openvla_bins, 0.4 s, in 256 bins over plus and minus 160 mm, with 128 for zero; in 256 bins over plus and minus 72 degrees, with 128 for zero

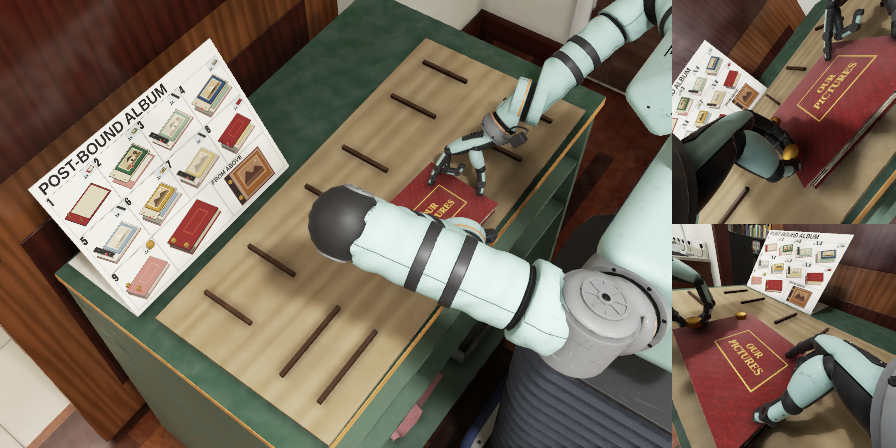R 224 -71 1463, -12 92 37, -95 -21 23, 54, tips 13 -5 103, 13 87 104, 6 36 62. L 135 65 1366, 4 55 84, 68 60 -42, 16, tips 14 -24 104, 19 -54 105, 5 -51 105. Base. Camera 1226, -6 -56 -82

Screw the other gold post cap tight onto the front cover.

128 128 128 128 128 128 161 128 128 128 128 128 128 128 128 128 129 129 131 128 128 128 3 128 128 128 128 128 128 128 128 128 128 128 128
